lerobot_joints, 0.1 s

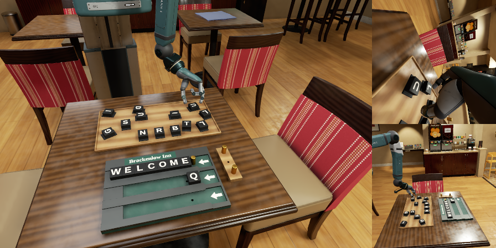R joints -39 72 116 -57 -45, 435 287 819, 51 -13 -85, 29 96 3, 32, tips 15 14 124, 15 79 125, 6 43 74. Torso joints 805. Camera 1182 -1 1328, -74 25 -62, 32 95 1
{"j1.pos": -39.0, "j2.pos": 72.1, "j3.pos": 116.2, "j4.pos": -56.9, "j5.pos": -44.8, "grip.pos": 33, "thumb_x.pos": 14.9, "thumb_y.pos": 14.3, "thumb_z.pos": 124.2, "index_x.pos": 15.1, "index_y.pos": 79.0, "index_z.pos": 125.1, "middle_x.pos": 6.4, "middle_y.pos": 43.1, "middle_z.pos": 74.5, "t1.pos": 804.8}

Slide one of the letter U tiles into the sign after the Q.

{"j1.pos": -41.8, "j2.pos": 73.5, "j3.pos": 117.2, "j4.pos": -59.5, "j5.pos": -48.7, "grip.pos": 33, "thumb_x.pos": 15.2, "thumb_y.pos": 14.3, "thumb_z.pos": 124.2, "index_x.pos": 15.1, "index_y.pos": 79.1, "index_z.pos": 125.1, "middle_x.pos": 6.4, "middle_y.pos": 43.2, "middle_z.pos": 74.2, "t1.pos": 804.8}
